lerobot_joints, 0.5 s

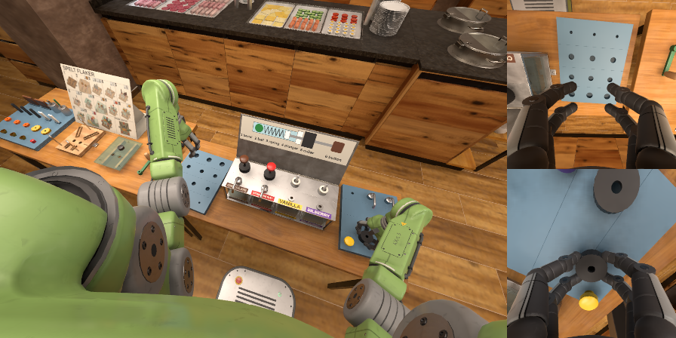R joints 26 -31 79 39 147 105 -94, 411 -354 46, 0 0 -100, -82 -57 0, 28, tips 19 -22 146, 18 22 146, -18 22 146, -18 -22 146. L joints 28 -4 80 35 124 143 3, 487 415 230, 0 0 -100, 4 100 0, 44, tips 18 30 146, 18 -30 147, -18 -30 147, -18 30 147. Torso joints 775. Base. Camera 100 20 829, 52 16 -84, 28 -96 0
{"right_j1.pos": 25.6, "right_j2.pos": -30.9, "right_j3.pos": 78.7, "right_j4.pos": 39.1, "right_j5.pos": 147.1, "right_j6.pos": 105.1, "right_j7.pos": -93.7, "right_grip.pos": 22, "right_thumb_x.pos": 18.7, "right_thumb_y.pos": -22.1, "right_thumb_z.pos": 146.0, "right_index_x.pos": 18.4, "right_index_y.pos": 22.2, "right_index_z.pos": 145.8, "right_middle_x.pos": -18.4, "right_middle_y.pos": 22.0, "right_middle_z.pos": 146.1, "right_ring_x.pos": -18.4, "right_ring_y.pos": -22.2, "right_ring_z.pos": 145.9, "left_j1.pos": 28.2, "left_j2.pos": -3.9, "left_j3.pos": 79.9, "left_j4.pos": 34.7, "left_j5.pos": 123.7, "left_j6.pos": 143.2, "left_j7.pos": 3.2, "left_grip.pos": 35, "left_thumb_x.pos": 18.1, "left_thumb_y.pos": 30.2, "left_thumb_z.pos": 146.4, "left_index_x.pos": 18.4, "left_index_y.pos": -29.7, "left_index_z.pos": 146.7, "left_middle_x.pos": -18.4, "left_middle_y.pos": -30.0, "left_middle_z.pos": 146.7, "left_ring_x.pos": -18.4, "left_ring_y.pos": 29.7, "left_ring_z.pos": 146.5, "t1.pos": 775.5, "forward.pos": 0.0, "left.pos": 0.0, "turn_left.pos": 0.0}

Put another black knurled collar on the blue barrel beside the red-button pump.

{"right_j1.pos": 18.3, "right_j2.pos": -33.9, "right_j3.pos": 86.1, "right_j4.pos": 43.1, "right_j5.pos": 140.8, "right_j6.pos": 117.1, "right_j7.pos": -107.3, "right_grip.pos": 10, "right_thumb_x.pos": 18.4, "right_thumb_y.pos": -8.0, "right_thumb_z.pos": 141.0, "right_index_x.pos": 18.4, "right_index_y.pos": 1.8, "right_index_z.pos": 138.1, "right_middle_x.pos": -18.4, "right_middle_y.pos": 0.7, "right_middle_z.pos": 138.3, "right_ring_x.pos": -18.4, "right_ring_y.pos": -0.1, "right_ring_z.pos": 137.5, "left_j1.pos": 28.2, "left_j2.pos": -3.9, "left_j3.pos": 81.4, "left_j4.pos": 33.2, "left_j5.pos": 123.7, "left_j6.pos": 143.1, "left_j7.pos": 3.2, "left_grip.pos": 35, "left_thumb_x.pos": 18.1, "left_thumb_y.pos": 30.3, "left_thumb_z.pos": 146.3, "left_index_x.pos": 18.4, "left_index_y.pos": -29.8, "left_index_z.pos": 146.7, "left_middle_x.pos": -18.4, "left_middle_y.pos": -30.1, "left_middle_z.pos": 146.7, "left_ring_x.pos": -18.4, "left_ring_y.pos": 29.8, "left_ring_z.pos": 146.5, "t1.pos": 771.1, "forward.pos": 0.1, "left.pos": 0.0, "turn_left.pos": 0.0}
